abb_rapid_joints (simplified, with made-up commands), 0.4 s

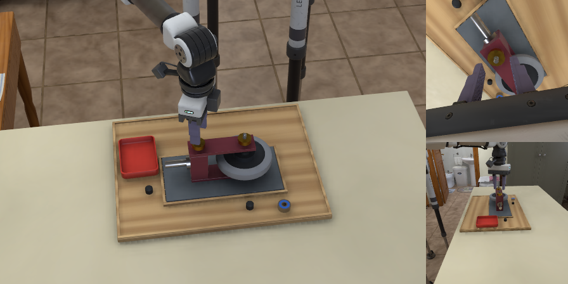R joints 49 111 -91 97 -69 87 141, 754 18 163, 0 0 -100, -100 5 0, 40. Torso joints 604. Base. Camera 1763 281 1227, -67 -15 -73, -21 98 -1
MoveAbsJ [48.6,111.1,-90.5,97.5,-69.3,86.7,141.0], v10, fine, tool0;
g_MoveTo 39.5;
Set_torso [604.1];
Set_base [0.0,0.0,0.0];

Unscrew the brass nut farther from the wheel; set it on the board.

MoveAbsJ [48.5,110.6,-91.2,97.6,-69.9,86.1,141.1], v10, fine, tool0;
Set_base [0.1,0.0,0.0];
